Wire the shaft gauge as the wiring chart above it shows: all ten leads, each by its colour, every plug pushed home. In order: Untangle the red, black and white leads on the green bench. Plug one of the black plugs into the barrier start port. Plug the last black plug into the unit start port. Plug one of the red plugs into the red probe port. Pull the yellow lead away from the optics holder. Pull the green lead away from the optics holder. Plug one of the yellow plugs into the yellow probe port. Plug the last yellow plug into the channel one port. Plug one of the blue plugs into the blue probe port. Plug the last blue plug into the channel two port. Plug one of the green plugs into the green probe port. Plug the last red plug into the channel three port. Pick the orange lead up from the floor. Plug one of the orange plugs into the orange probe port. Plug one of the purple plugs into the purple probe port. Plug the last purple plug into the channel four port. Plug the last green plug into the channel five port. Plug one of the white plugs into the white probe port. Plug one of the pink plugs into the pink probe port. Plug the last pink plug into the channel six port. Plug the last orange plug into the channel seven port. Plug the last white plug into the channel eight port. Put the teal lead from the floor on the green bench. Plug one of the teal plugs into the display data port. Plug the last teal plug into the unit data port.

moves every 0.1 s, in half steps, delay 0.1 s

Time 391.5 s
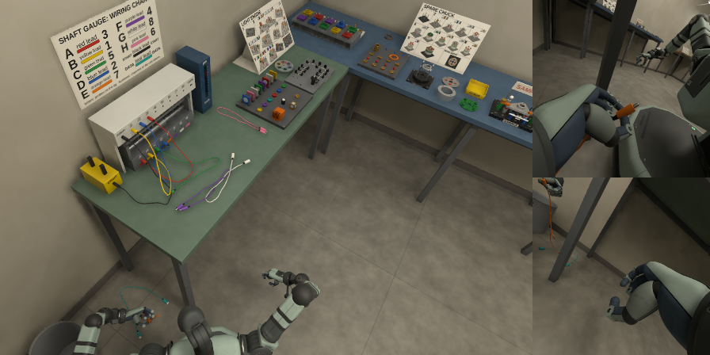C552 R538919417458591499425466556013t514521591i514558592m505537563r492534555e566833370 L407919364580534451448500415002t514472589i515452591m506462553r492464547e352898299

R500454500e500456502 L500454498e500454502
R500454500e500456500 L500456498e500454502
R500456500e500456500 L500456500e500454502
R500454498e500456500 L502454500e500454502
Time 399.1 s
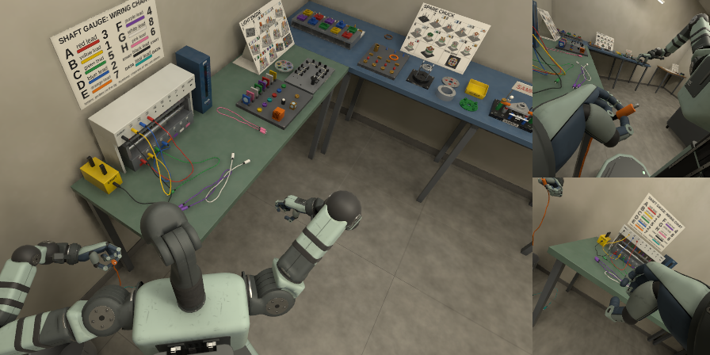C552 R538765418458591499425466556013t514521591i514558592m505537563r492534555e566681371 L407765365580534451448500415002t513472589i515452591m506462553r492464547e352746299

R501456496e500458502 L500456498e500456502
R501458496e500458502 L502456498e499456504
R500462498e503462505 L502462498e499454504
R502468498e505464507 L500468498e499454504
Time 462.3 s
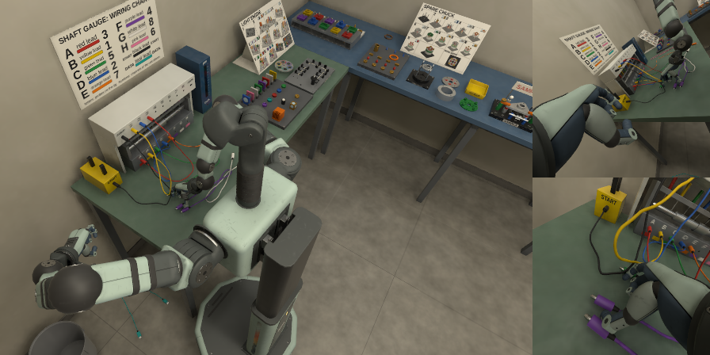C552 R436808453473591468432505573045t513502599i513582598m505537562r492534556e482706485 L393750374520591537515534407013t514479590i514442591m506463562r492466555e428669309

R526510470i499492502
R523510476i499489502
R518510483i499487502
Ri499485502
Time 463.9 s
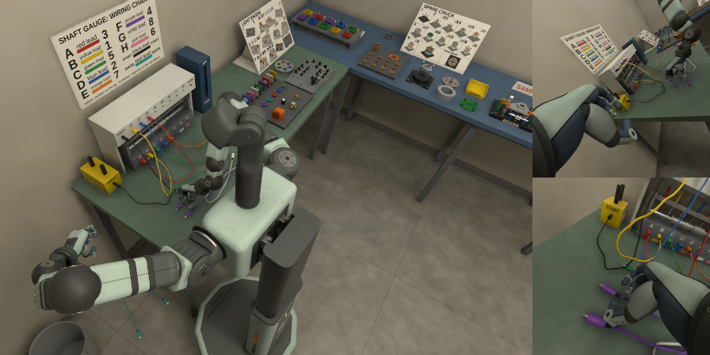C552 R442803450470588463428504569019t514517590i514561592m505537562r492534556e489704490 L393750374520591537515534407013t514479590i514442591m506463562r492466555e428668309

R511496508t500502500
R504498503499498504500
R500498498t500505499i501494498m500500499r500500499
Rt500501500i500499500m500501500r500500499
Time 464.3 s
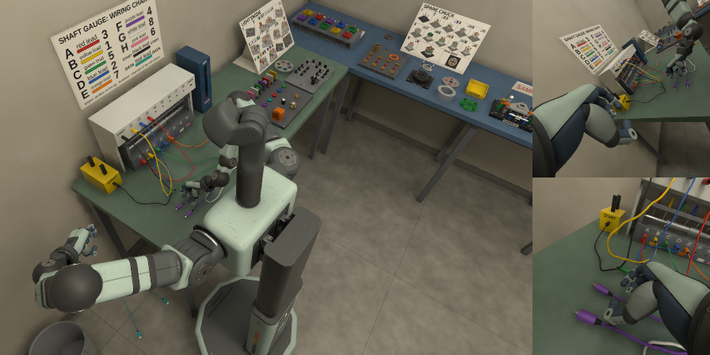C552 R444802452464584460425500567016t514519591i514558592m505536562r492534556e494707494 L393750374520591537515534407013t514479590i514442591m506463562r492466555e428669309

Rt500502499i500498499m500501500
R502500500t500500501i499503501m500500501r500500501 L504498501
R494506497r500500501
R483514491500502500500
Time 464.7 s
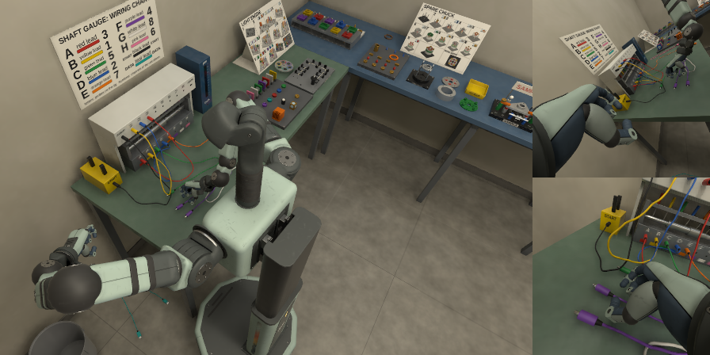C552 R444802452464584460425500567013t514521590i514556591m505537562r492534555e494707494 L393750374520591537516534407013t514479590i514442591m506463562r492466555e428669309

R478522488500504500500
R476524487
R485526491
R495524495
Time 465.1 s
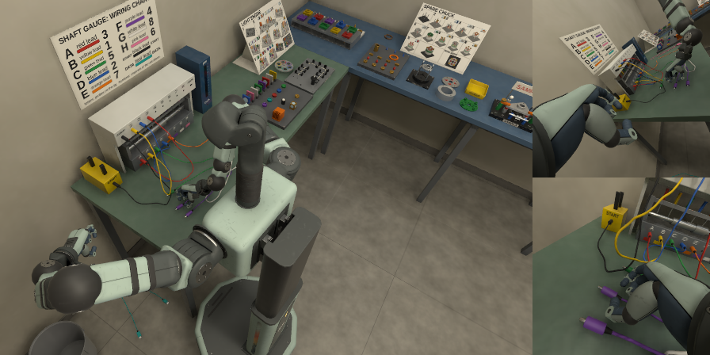C552 R439807449464584460427500568014t514521591i514558592m505537563r492534556e489712491 L393750374520591537516534407013t514479590i514442591m506463562r492466555e428669309

R501522496
R500516498
R502510498
hold
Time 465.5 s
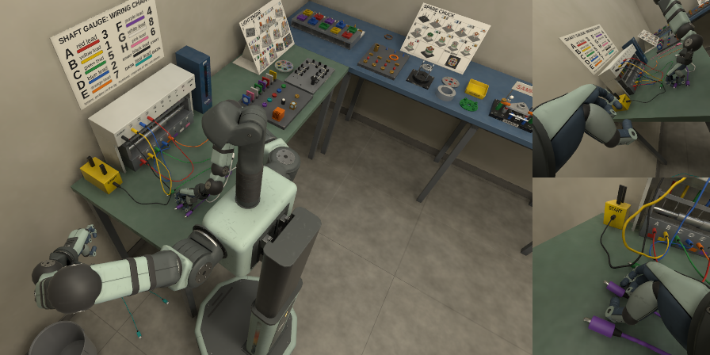C552 R438811449464584460427500568014t514521591i514558592m505537563r492534556e487715490 L393750374520591537515534407013t514479590i514442591m506463562r492466555e428668309

hold
Rt500500499
Rt500502499i500499500
R504500501t500505500i500495500
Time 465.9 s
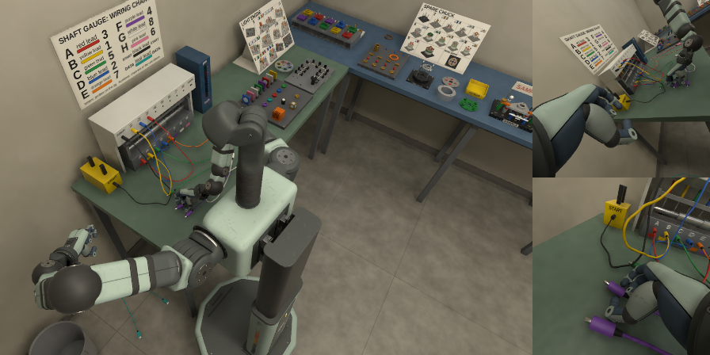C552 R438811449463584460427500568014t514521591i514558591m505537563r492534556e487715490 L393750374520591537515534407013t514479590i514442591m506463562r492466555e428669309

R504496501
Ri500496500
Ri500495500
Rt500501500
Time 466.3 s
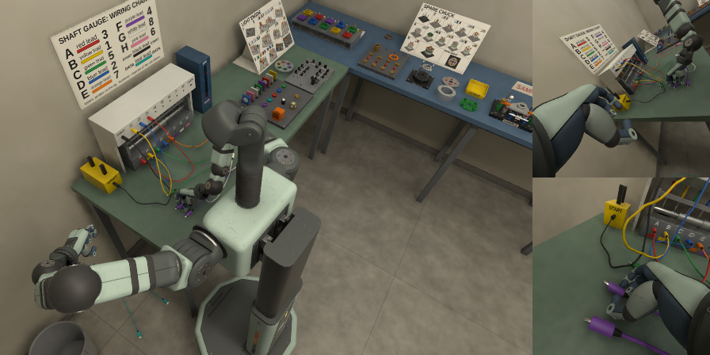C552 R438810449464584460427500568007t514526591i515553591m505537563r492534556e487715490 L393750374520591537516534407013t514479590i514442591m506463562r492466555e428669309

Rt500502500i500495500
Rt500503500i500499500
R502498500t501502498i501496498m500500499r500500499
R502488500t501507496i501492496m500500497r500500497
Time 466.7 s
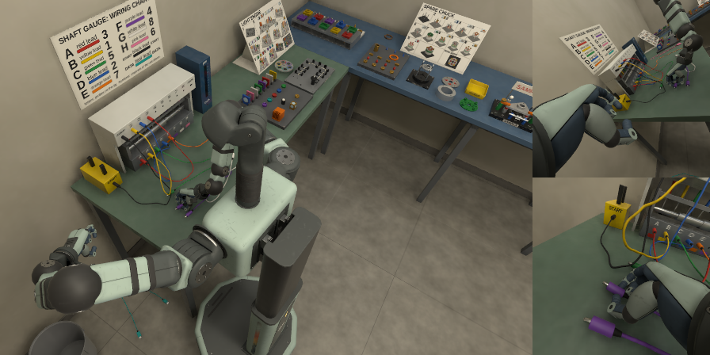C552 R438810449464584460427500568004t514527591i515550592m505537563r492534556e487715490 L393750374520591537515534407013t514479590i514442591m506463562r492466555e428669309

R502476500t501510495i502489494
R504464501m500500497
R504458501i502490495m500500497r500500498
R504470501r500500498
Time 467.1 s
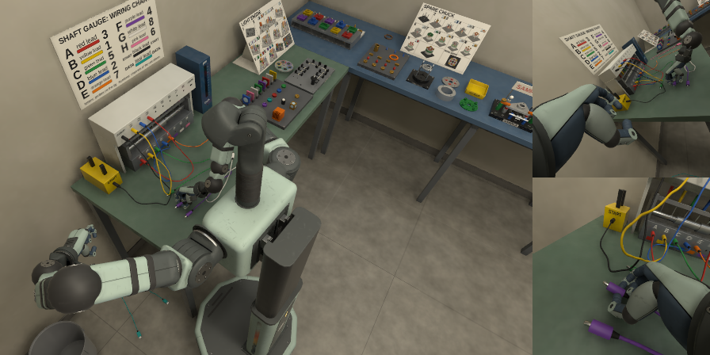C552 R438805449464584460427500568002t514527590i515548591m505537559r492534553e489709491 L393750374520591537516534407013t514479590i514442591m506463562r492466555e428669309

R502488498m500500497r500500498
hold
R502498500m500500497r500500498
hold
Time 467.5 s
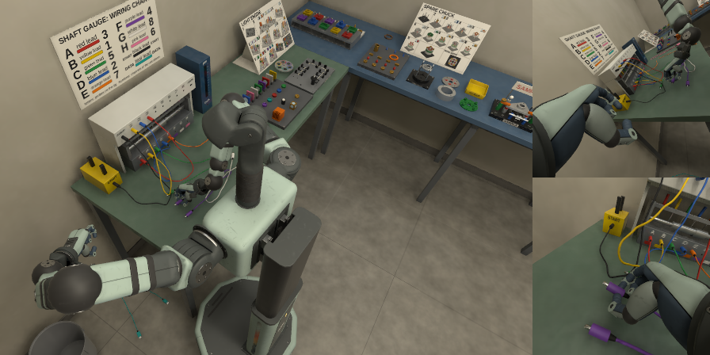C552 R438802449464584460427500568002t514528590i515548591m505537556r492534551e489707491 L393750374520591537516534407013t514479590i514442591m506463562r492466555e428669309

R505494505500500502500t502513494i503488493m500500498r500501498
R511478514495498505500t502514493i503487492m500501498r500501498
R517456526488494510500e561480534
R524430541482490517500t502515492i503486491r500501499
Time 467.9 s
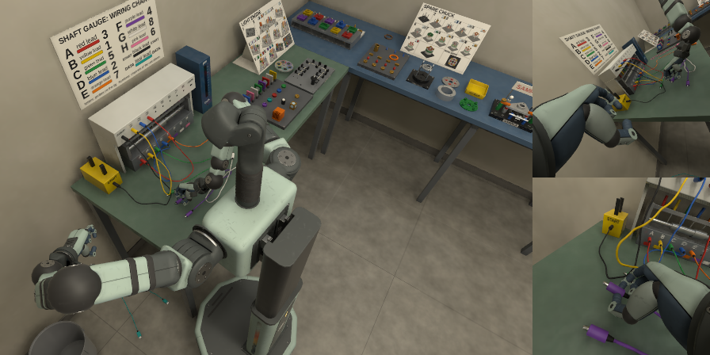C552 R439801450463583459426500567002t514528590i515548591m505537553r492535548e491706492 L393750374520591537516534407013t514479590i514442591m506463562r492466555e428669309

R530416553478490520500
R533412559478494520500
R534420566478502516500
R534434578484516511500
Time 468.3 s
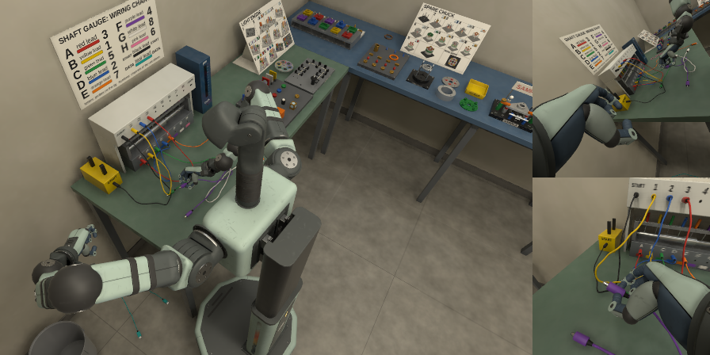C552 R443784459456572446422500563002t514528590i516548591m505538552r492536547e514698501 L393750374520591537515534407013t514479590i514442591m506463562r492466555e428669309

R534446588487528506500
R535454594487536504500
R536456597489538504500
R536458597491538502500
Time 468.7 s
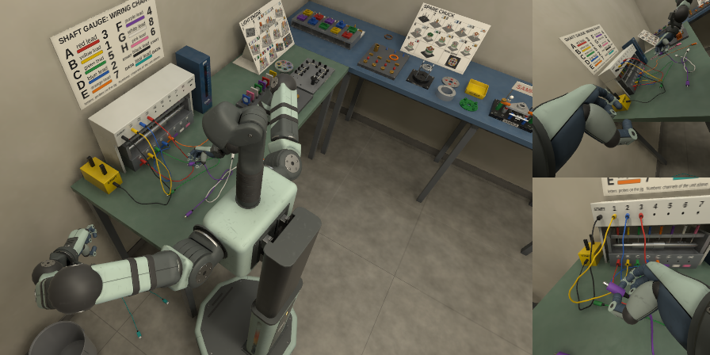C552 R450771480441562448437504577002t514528590i516548591m505538552r492536547e539689501 L393750374520591537516534407013t514479590i514442591m506463562r492466555e428669309

R533462594491540502500
R524474586492540500500
R514492576493538497500
R502512564494536491500
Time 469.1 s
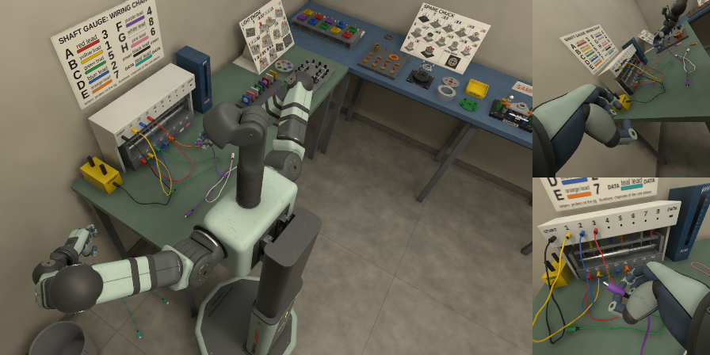C552 R455765497429558461457509590002t514528590i516548591m505538552r492536547e546685498 L393750374520591537515534407013t514479590i514442591m506463562r492466555e428669309

R494528554492536486500
R487536546493536484500
R487540544491536486500
R487540546491536486500
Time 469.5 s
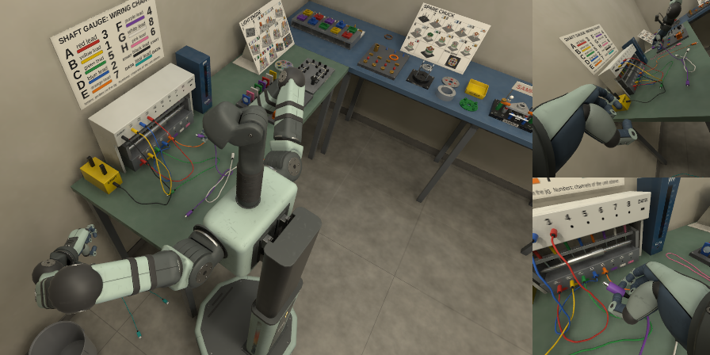C552 R454770510426563476483517597002t514528590i516548591m505538552r492536547e536681497 L393750374520591537516534407013t514479590i514442591m506463562r492466555e428669309

R489540547489536486500
R489540547488538487500
R487542546486538489500
R483544546485536491500
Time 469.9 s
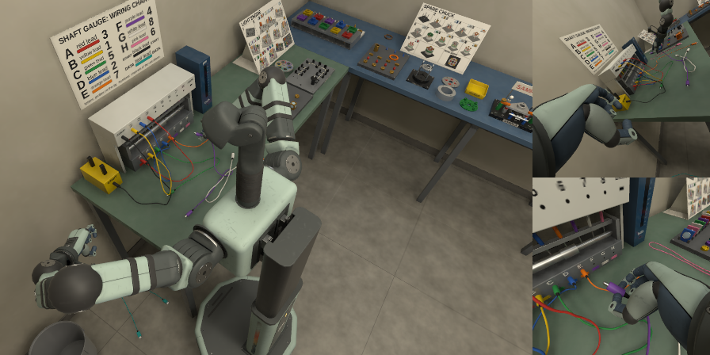C552 R451778520428569490510525596002t514528590i516548591m505538552r492536547e520682496 L393750374520591537515534407013t514479590i514442591m506463562r492466555e428669309

R477550542483534493500
R470560537480534496500
R463568532478532498500
R456568528478528500500
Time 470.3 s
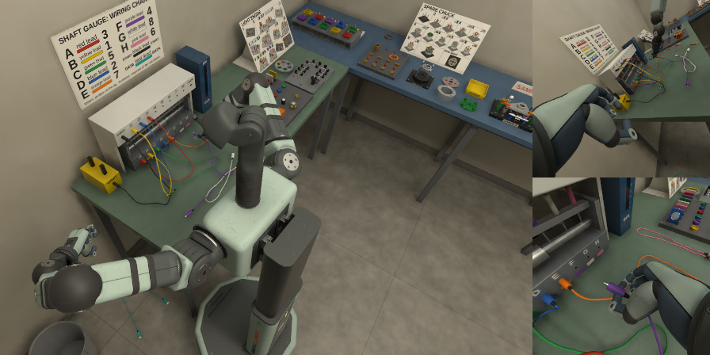C552 R444791530431572499537537585002t514528590i516548591m505538552r492536547e504693496 L393750374520591537516534407013t514479590i514442591m506463562r492466555e428669309

R452560527481522502500
R451544529489514504500
R454526528493508503500
R463512523
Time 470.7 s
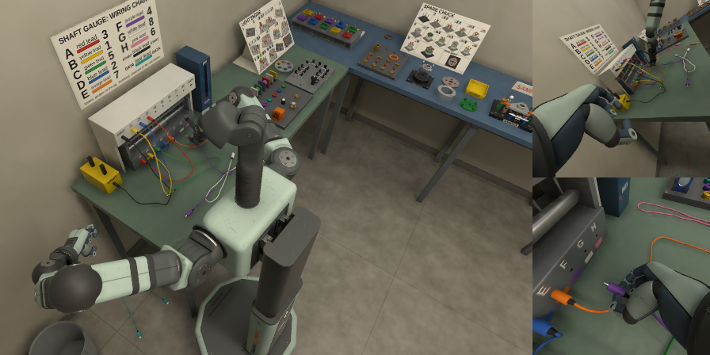C552 R434803536430571500548547574002t514528590i516548591m505538552r492536547e494706494 L393750374520591537516534407013t514479590i514442591m506463562r492466555e428669309

R474506517500500500500
R488502508
hold
hold
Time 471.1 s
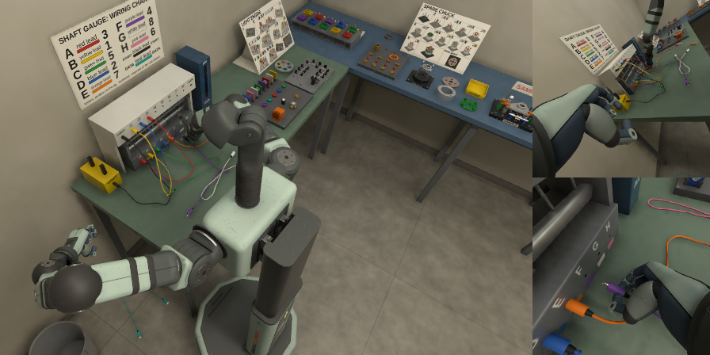C552 R428804539430571500548547574002t514528590i516548591m505538552r492536547e492710493 L393750374520591537516534407013t514479590i514442591m506463562r492466555e428669309

hold
R482498511504506503500
R464498519506512503500
R466498516506510503500
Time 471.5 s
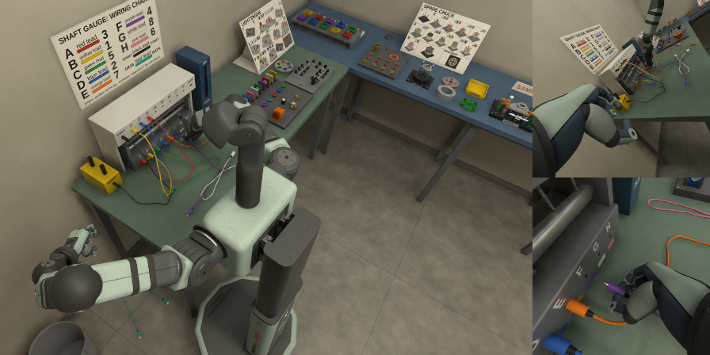C552 R426804541429571503550547573002t514528590i516548591m505538552r492536547e489713491 L393750374520591537515534407013t514479590i514442591m506463562r492466555e428669309

R482498509
R493498505
R495496503
hold
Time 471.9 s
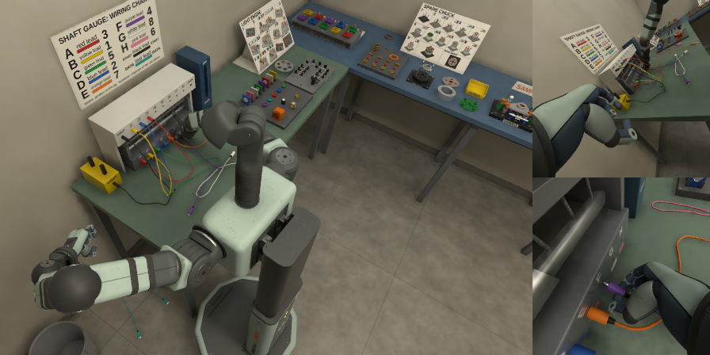C552 R422804543429570507552546572002t514528590i516548591m505538552r492536547e487715489 L393750374520591537516534407013t514479590i514442591m506463562r492466555e428669309

R500498500500500500500
R500498500
hold
Rt503515492i503485490r500501499
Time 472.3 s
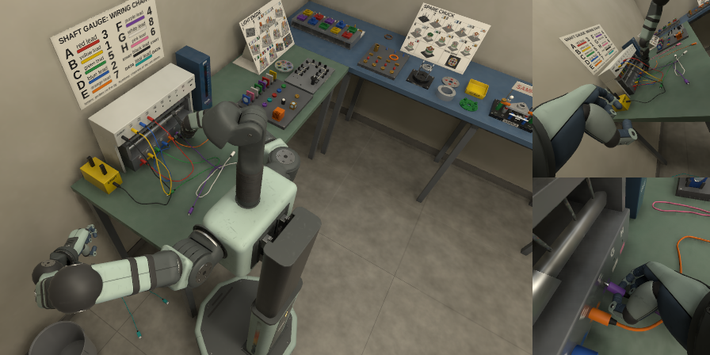C552 R421804543429570507552546572002t514528590i516548591m505538552r492536547e486716489 L393750374520591537515534407013t514479590i514442591m506463562r492466555e428669309

R502494502t503516492i503484490
R504490503
R503488505
R501488506
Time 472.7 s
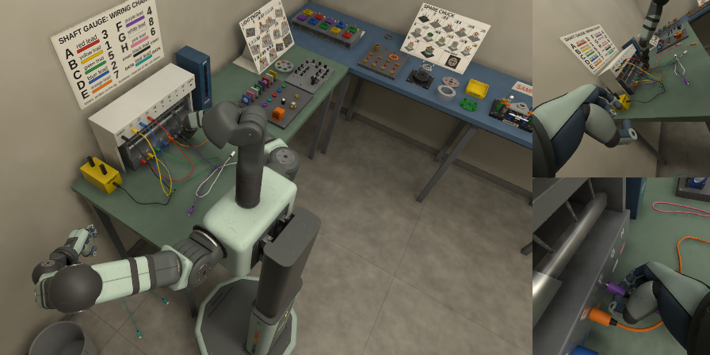C552 R421803543429570507552546572002t514528590i516548591m505538552r492536546e486715489 L393750374520591537515534407013t514479590i514442591m506463562r492466555e428669309

R497490506t503517491
R493490507
R487492506
R484490507
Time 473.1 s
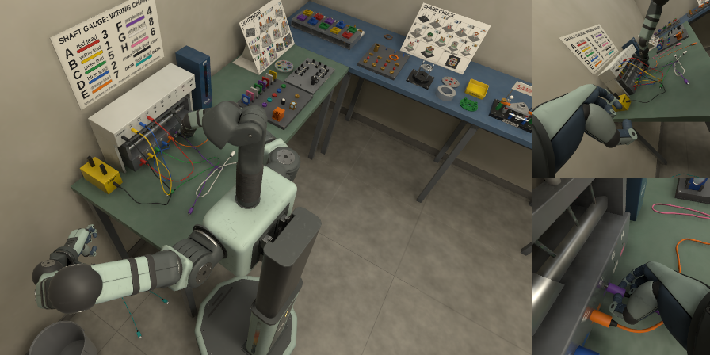C552 R421802544429571506552546572002t513529590i515548592m505538552r492537546e486715489 L393750374520591537515534407013t514479590i514442591m506463562r492466555e428669309

R482490507
R480490506
hold
hold
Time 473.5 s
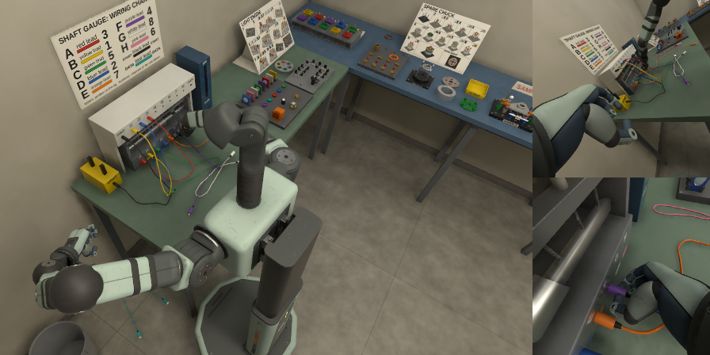C552 R420802545430571507553546571002t512529590i515549592m505538552r492537546e485717487 L393750374520591537515534407013t514479590i514442591m506463562r492466555e428669309

hold
R489492502
R491492502
R493494503
R495494503
R498496502
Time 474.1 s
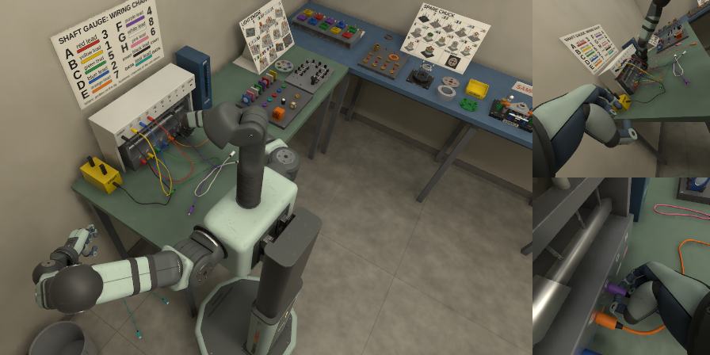C552 R420802545429571507553546572002t512529590i515549592m505538552r492537546e485717488 L393750374520591537515534407013t514479590i514442591m506463562r492466555e428669309

R498496502
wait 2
Rt504515492i503485490m500500501r500499501
Rt503506497i501494495m500499504r500499504
Rt502496500i499505499m500498507r500499506
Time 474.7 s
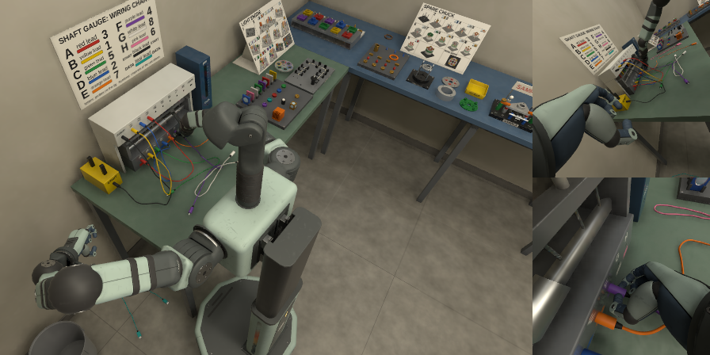C552 R420802545429570506552546572002t513529590i515549592m505538553r492536547e485717488 L393750374520591537516534407013t514479590i514442591m506463562r492466555e428669309

Rt502492502i499509500m500500505r500500506
Rt501491502i499509500m500500505r500499506
Rt500495501i499506501m500500504r500499506
Ri500501501m500500503r500498506
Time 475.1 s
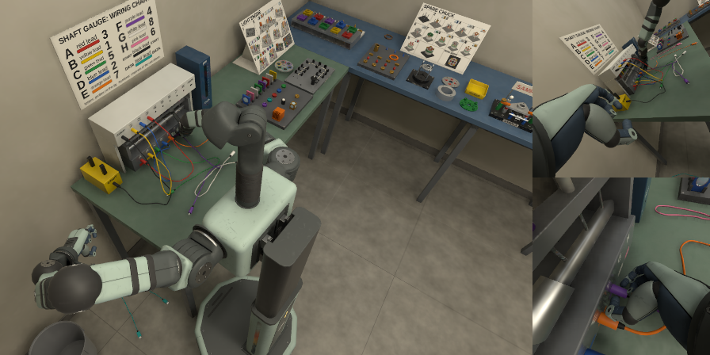C552 R419801545429570507552546572014t514521591i514558591m505536560r492535554e485717488 L393750374520591537516534407013t514479590i514442591m506463562r492466555e428669309

Ri500499500
Ri500499500m500501501
Rm500500501
Rt500501500r500501500
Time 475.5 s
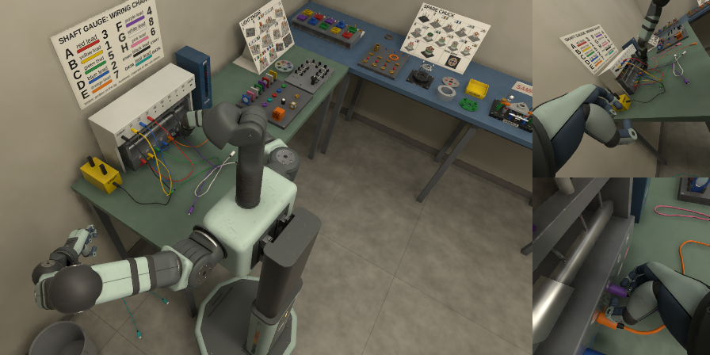C552 R419801545429570507552546572014t514520591i514558592m505537562r492533558e485716488 L393750374520591537515534407013t514479590i514442591m506463562r492466555e428669309

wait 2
R508494500r499501500
R516488499
R530482494r500500499
R542476486
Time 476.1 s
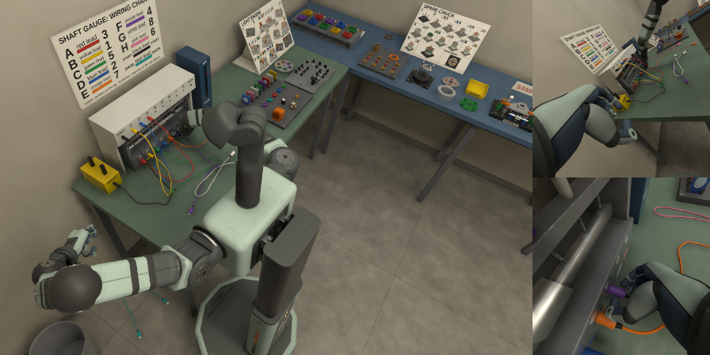C552 R421800545429570507552546572013t514521591i514558592m505536563r491534557e487712490 L393750374520591537516534407013t514479590i514442591m506463562r492466555e428669309

R554474472500498500500
R559478461500494498500
R550482451503484496500
R539484446505474497500
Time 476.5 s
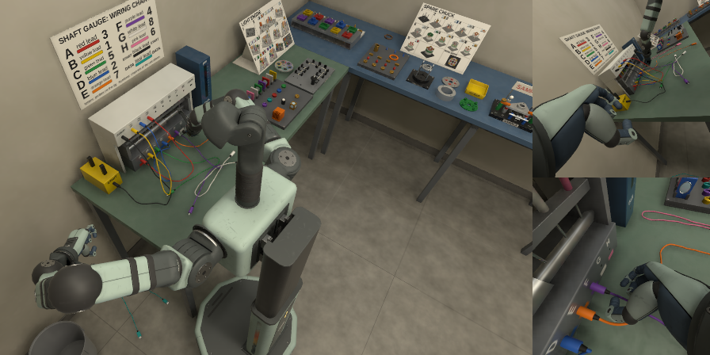C552 R430796540429570506551545573013t514521591i514558592m505536563r492534556e494703493 L393750374520591537515534407013t514479590i514442591m506463562r492466555e428669309

R530486443505466495500
R524488439507462495500
R522488439507460495500
R522488439507460495500
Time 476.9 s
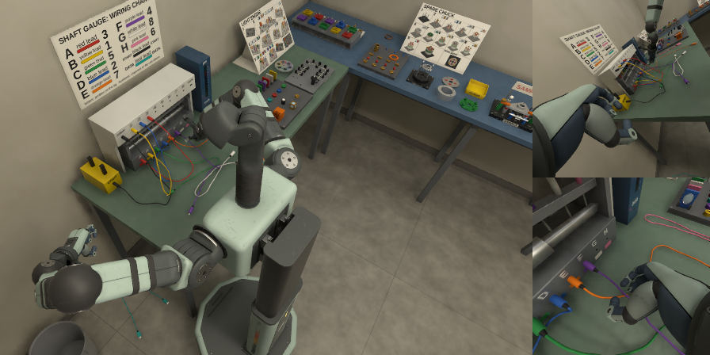C552 R437793526432573491532540586013t514521591i514558592m505536563r492534556e502693495 L393750374520591537515534407013t514479590i514442591m506463562r492466555e428669309

R522488439509462496500
R522488439509462498500
R520488439509460498500
R522488441509460498500
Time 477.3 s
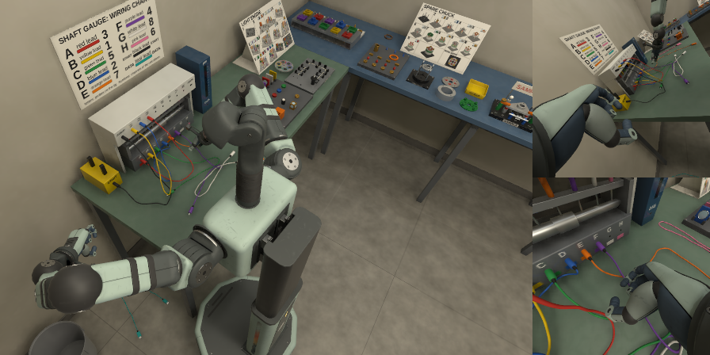C552 R441791514438576480511534594013t514521591i514558592m505536563r492534556e505688494 L393750374520591537515534407013t514479590i514442591m506463562r492466555e428669309

R522488441508460500500
R522488439508460500500
R520490439510460500500
R518492440510462502500
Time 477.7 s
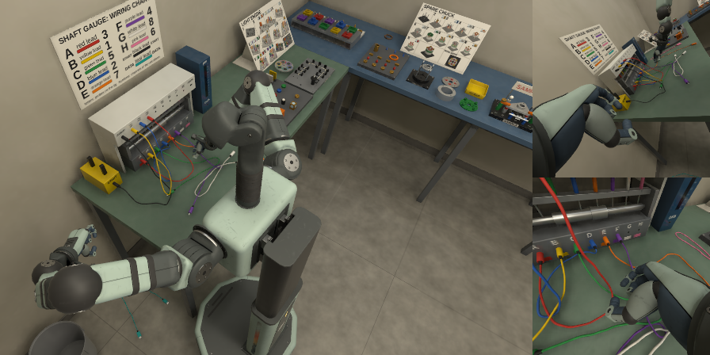C552 R446789502446578468483527595013t514521591i514558592m505536563r492534556e510685495 L393750374520591537515534407013t514479590i514442591m506463562r492466555e428669309

R515498444508462502500
R513506445508460502500
R511510445509460504500
R509512445509460504500
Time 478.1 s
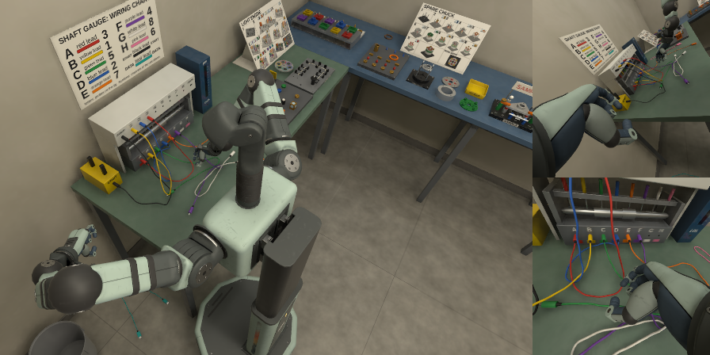C552 R450789488457580459454520587013t514521591i514558592m505536563r492534556e513685496 L393750374520591537515534407013t514479590i514442591m506463562r492466555e428669309

R511512445507460503500
R509512445507460503500
R509510445509460506500
R509510445509460508500
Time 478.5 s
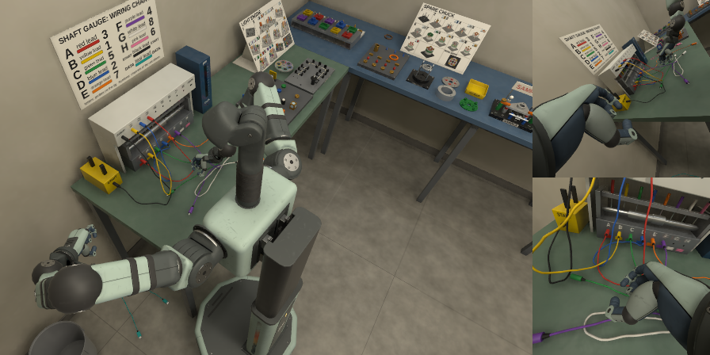C552 R451792476467582453431513571013t514521591i514558592m505536563r492534556e513690498 L393750374520591537516534407013t514479590i514442591m506463562r492466555e428669309

R510512447507462507500
R509512445507460507500
R509512445507460507500
R509512445505462507500
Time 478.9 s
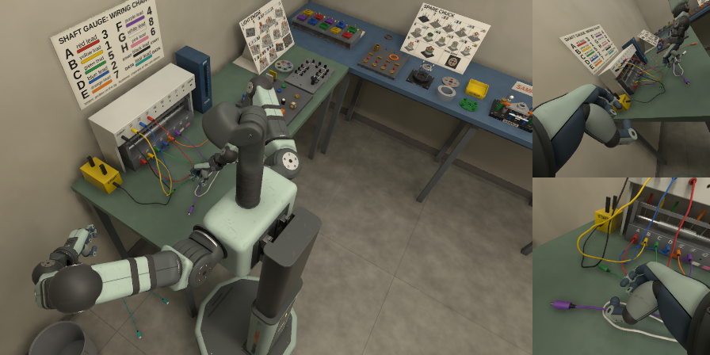C552 R453794465477584450413505549013t514521591i514558592m505536563r492534556e511695499 L393750374520591537515534407013t514479590i514442591m506463562r492466555e428669309

R506518446505466507500
R503524452503472505500
R501528462502482502500
R499526473502492502500
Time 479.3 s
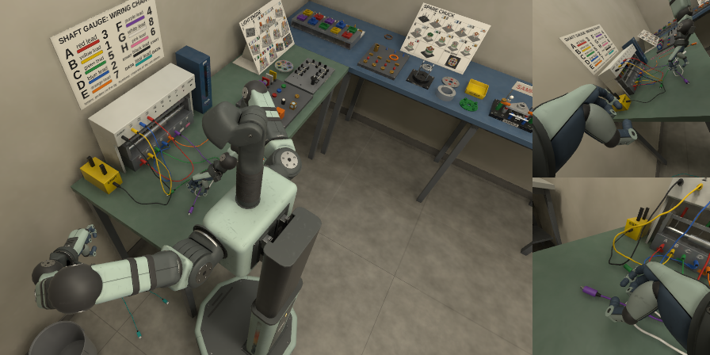C552 R454799454485584448404501529013t514521591i514558592m505536563r492534556e506701499 L393750374520591537516534407013t514479590i514442591m506463562r492466555e428669309

R501516486
R501506496
R502500500
hold
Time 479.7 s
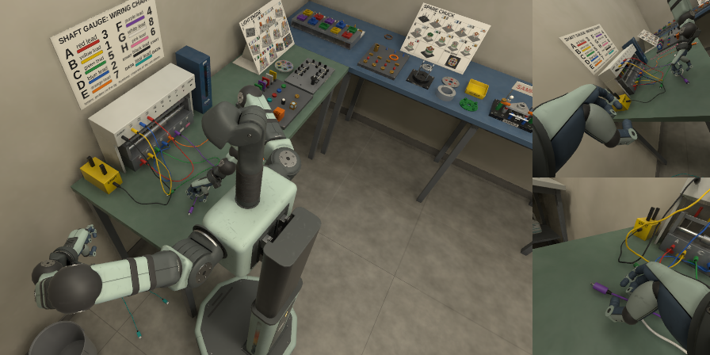C552 R454802452485585449404500527013t514521591i514558592m505536563r492534556e505704499 L393750374520591537515534407013t514479590i514442591m506463562r492466555e428669309

R502500498
R494506489500498500500
R486514479500496500500
R481522474500496500500
